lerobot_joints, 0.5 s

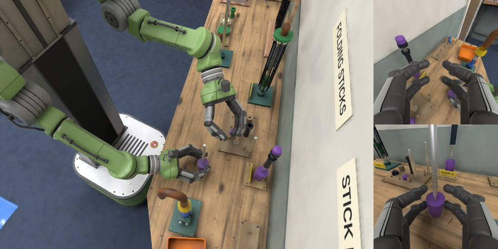R joints -4 -15 16 62 110 -37 -14, 520 -38 48, 76 57 -31, 60 -80 0, 29, tips 18 -23 147, 18 22 147, -18 22 146, -18 -24 146. L joints -6 -20 34 86 57 -63 61, 566 16 209, 63 -58 -51, -68 -73 0, 24, tips 18 20 147, 18 -20 147, -18 -20 147, -18 21 147. Torso joints 783. Base. Camera 633 -322 832, -26 43 -87, 88 48 -2
{"right_j1.pos": -3.7, "right_j2.pos": -14.9, "right_j3.pos": 15.6, "right_j4.pos": 61.8, "right_j5.pos": 109.6, "right_j6.pos": -37.3, "right_j7.pos": -13.9, "right_grip.pos": 23, "right_thumb_x.pos": 18.4, "right_thumb_y.pos": -22.5, "right_thumb_z.pos": 146.6, "right_index_x.pos": 18.4, "right_index_y.pos": 22.4, "right_index_z.pos": 146.6, "right_middle_x.pos": -18.4, "right_middle_y.pos": 22.4, "right_middle_z.pos": 146.4, "right_ring_x.pos": -18.4, "right_ring_y.pos": -23.7, "right_ring_z.pos": 146.4, "left_j1.pos": -6.1, "left_j2.pos": -19.5, "left_j3.pos": 34.4, "left_j4.pos": 85.6, "left_j5.pos": 56.5, "left_j6.pos": -63.3, "left_j7.pos": 60.6, "left_grip.pos": 19, "left_thumb_x.pos": 18.4, "left_thumb_y.pos": 19.7, "left_thumb_z.pos": 146.8, "left_index_x.pos": 18.4, "left_index_y.pos": -20.0, "left_index_z.pos": 146.9, "left_middle_x.pos": -18.4, "left_middle_y.pos": -19.8, "left_middle_z.pos": 146.7, "left_ring_x.pos": -18.4, "left_ring_y.pos": 20.7, "left_ring_z.pos": 147.1, "t1.pos": 783.1, "forward.pos": 0.0, "left.pos": 0.0, "turn_left.pos": 0.0}

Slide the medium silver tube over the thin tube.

{"right_j1.pos": -3.7, "right_j2.pos": -14.7, "right_j3.pos": 15.5, "right_j4.pos": 61.6, "right_j5.pos": 109.8, "right_j6.pos": -37.4, "right_j7.pos": -14.1, "right_grip.pos": 23, "right_thumb_x.pos": 18.4, "right_thumb_y.pos": -22.7, "right_thumb_z.pos": 146.6, "right_index_x.pos": 18.4, "right_index_y.pos": 22.7, "right_index_z.pos": 146.7, "right_middle_x.pos": -18.4, "right_middle_y.pos": 13.4, "right_middle_z.pos": 144.3, "right_ring_x.pos": -18.4, "right_ring_y.pos": -15.4, "right_ring_z.pos": 143.7, "left_j1.pos": -3.7, "left_j2.pos": -14.9, "left_j3.pos": 30.1, "left_j4.pos": 77.2, "left_j5.pos": 40.6, "left_j6.pos": -46.1, "left_j7.pos": 67.6, "left_grip.pos": 19, "left_thumb_x.pos": 18.4, "left_thumb_y.pos": 19.8, "left_thumb_z.pos": 146.8, "left_index_x.pos": 18.4, "left_index_y.pos": -19.2, "left_index_z.pos": 146.8, "left_middle_x.pos": -18.4, "left_middle_y.pos": -19.3, "left_middle_z.pos": 146.6, "left_ring_x.pos": -18.4, "left_ring_y.pos": 20.4, "left_ring_z.pos": 147.0, "t1.pos": 782.9, "forward.pos": 0.0, "left.pos": 0.0, "turn_left.pos": 0.0}
